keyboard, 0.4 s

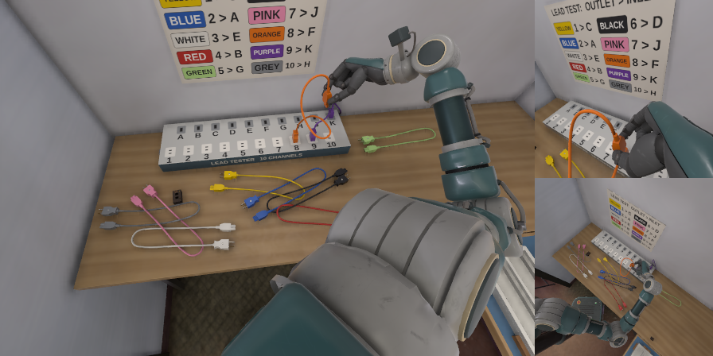R 154 411 504, -63 75 -20, -31 -1 95, 6, tips 15 33 124, 16 62 125, 7 45 63, -10 43 56, -22 42 51. Base. Head -45 57. Camera 692, 0 84 54, 100 0 0

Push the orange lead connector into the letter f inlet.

> a87 f20 w25 k1 e7 j4 x6
